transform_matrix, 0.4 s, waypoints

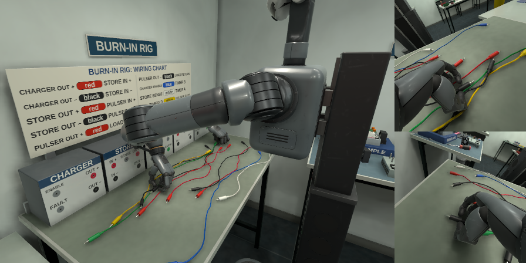R 457 -397 -1, 9 -33 -94, -99 8 -13, 6, tips 17 31 108, 25 62 109, 6 44 75, -13 40 67. L 459 186 0, 13 31 -94, 99 -2 13, 10, tips 18 -28 108, 26 -65 109, 6 -44 75, -13 -40 67. Base. Camera -52 717 495, 49 -80 -33, -85 -52 0
right matrix: -0.114 -0.989 0.094 0.457 -0.941 0.077 -0.330 -0.397 0.319 -0.126 -0.939 -0.001; gripper: 0.006; thumb: 0.017 0.031 0.108; index: 0.025 0.062 0.109; middle: 0.006 0.044 0.075; ring: -0.013 0.040 0.067
left matrix: -0.018 0.992 0.128 0.459 0.951 -0.022 0.308 0.186 0.309 0.128 -0.943 0.000; gripper: 0.010; thumb: 0.018 -0.028 0.108; index: 0.026 -0.065 0.109; middle: 0.006 -0.044 0.075; ring: -0.013 -0.040 0.067
base: 0.000 0.000 0.000

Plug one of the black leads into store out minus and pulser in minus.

right matrix: -0.116 -0.989 0.095 0.459 -0.941 0.079 -0.330 -0.397 0.319 -0.128 -0.939 -0.002; gripper: 0.000; thumb: 0.017 0.034 0.108; index: 0.025 0.056 0.109
left matrix: -0.020 0.991 0.133 0.462 0.951 -0.022 0.308 0.185 0.308 0.132 -0.942 -0.003; gripper: 0.000; thumb: 0.020 -0.045 0.100; index: 0.025 -0.048 0.100; middle: 0.006 -0.044 0.071; ring: -0.013 -0.040 0.064
